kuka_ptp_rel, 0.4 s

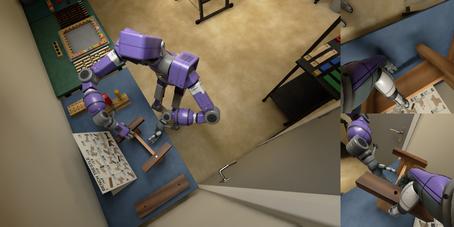R joints 104 31 -86 89 -74 63 161, 470 6 987, -26 -2 -97, 23 97 -8, 62, tips 15 8 124, 21 85 125, 4 86 126, -13 86 121. L joints 49 58 -72 129 -9 -56 -106, 455 147 889, 96 -27 0, 0 0 100, 90, tips 15 6 124, 21 -100 126, 4 -100 125, -13 -100 122. Torso joints 460. Base. Camera 587 465 2111, -29 -23 -93, -49 87 -6

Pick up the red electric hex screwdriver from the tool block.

R: PTP_REL {A1 -0.15, A2 -0.02, A3 -0.07, A4 -0.02, A5 -0.04, A6 -0.09, A7 -0.03}
R: GRIP(62.1)
L: PTP_REL {A1 4.26, A2 -3.85, A3 -0.49, A4 -4.91, A5 3.81, A6 0.34, A7 -1.70}
L: GRIP(90.2)
SET_torso({t1 0.8})
